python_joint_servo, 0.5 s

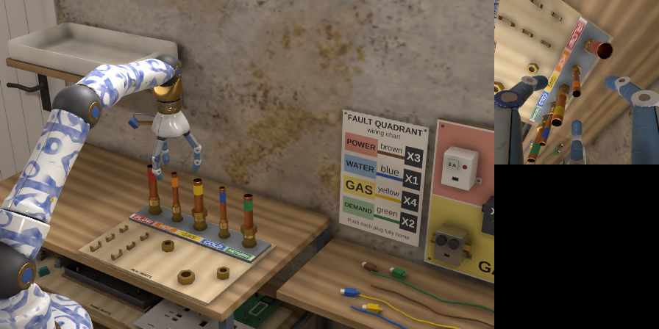R joints -8 42 0 58 0 79 7, 636 75 175, 1 0 -100, 100 0 1, 90, tips 0 -54 149, 46 26 149, -45 26 149. Torso joints 523. Base. Camera -629 -1033 994, 74 51 -44, 56 -83 -2
arm.servo_j([-0.132, 0.740, -0.006, 1.007, 0.007, 1.387, 0.127])
arm.gripper.move(0.090)
arm.move_thumb(0.000, -0.054, 0.149)
arm.move_index(0.046, 0.026, 0.149)
arm.move_middle(-0.045, 0.026, 0.149)
torso.move(0.523)
base.move(0.000, 0.000, 0.000)

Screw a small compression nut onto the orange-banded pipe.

arm.servo_j([-0.131, 0.739, -0.005, 1.008, 0.006, 1.388, 0.122])
arm.gripper.move(0.142)
arm.move_thumb(0.000, -0.081, 0.147)
arm.move_index(0.071, 0.041, 0.147)
arm.move_middle(-0.071, 0.041, 0.147)
base.move(0.000, 0.000, -0.001)
